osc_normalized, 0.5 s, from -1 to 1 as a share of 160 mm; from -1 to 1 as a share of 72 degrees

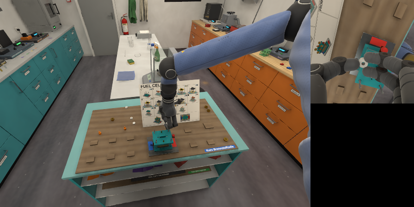R 629 -110 148, -3 -3 -100, -93 -35 3, 6, tips 0 -16 159, 15 12 160, -15 11 160. Base. Head -4 42. Camera 141 -10 759, 74 -4 -67, -6 -100 0

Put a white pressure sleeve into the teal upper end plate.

[-0.182, -0.008, -0.021, -0.003, 0.011, 0.213, 0.97, 0.000, 0.000, 0.000, 0.000, 0.000, 0.000, 0.000, 0.000, 0.000, 0.000, 0.000, 0.000, 0.000, 0.000]
